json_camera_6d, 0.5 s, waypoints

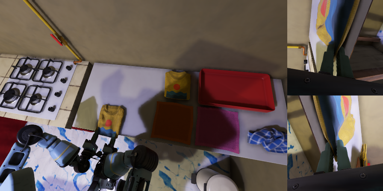R -190 266 862, 18 -74 65, -4 -66 -75, 9. L -311 249 883, 19 -74 65, 4 66 75, 8. Base. Camera 898, -11 -35 -93
{"right": {"position": [-0.190, 0.266, 0.862], "rotation": [-0.983, -0.110, 0.145, -0.036, -0.662, -0.748], "gripper": 0.009}, "left": {"position": [-0.311, 0.249, 0.883], "rotation": [0.980, 0.117, -0.159, 0.042, 0.664, 0.747], "gripper": 0.008}, "base": [0.000, 0.000, 0.000]}

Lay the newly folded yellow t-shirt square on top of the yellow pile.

{"right": {"position": [-0.192, 0.258, 0.847], "rotation": [-0.984, -0.111, 0.143, -0.032, -0.671, -0.741], "gripper": 0.006}, "left": {"position": [-0.313, 0.242, 0.869], "rotation": [0.980, 0.118, -0.159, 0.040, 0.669, 0.742], "gripper": 0.004}, "base": [0.000, 0.000, 0.000]}
